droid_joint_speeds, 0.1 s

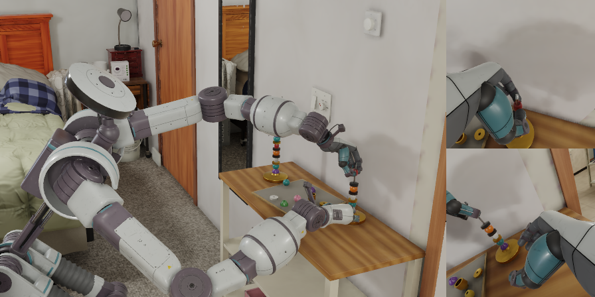R joints 87 38 -42 89 68 -43 61, 941 -106 899, 14 85 -50, 99 -16 -1, 59, tips 22 19 153, 30 98 155, 6 98 154. L joints 138 16 -101 66 63 -70 116, 1044 3 996, 35 -36 -87, -66 -75 5, 6, tips 25 -39 133, 27 -75 135, 9 -55 84. Torso joints 288. Base. Camera 370 -1829 1787, 10 93 -34, 99 -10 0

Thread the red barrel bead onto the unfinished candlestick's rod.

[0.00, 0.00, 0.00, 0.00, 0.00, 0.00, 0.00, 0.51, 0.000, 0.000, 0.000, 0.000, 0.000, 0.000, 0.000, 0.000, 0.000, -0.09, 0.02, -0.01, 0.05, -0.09, 0.04, 0.07, 0.98, 0.000, 0.000, 0.000, 0.000, 0.000, 0.000, 0.000, 0.000, 0.000, 0.002, 0.000, 0.000, 0.00]
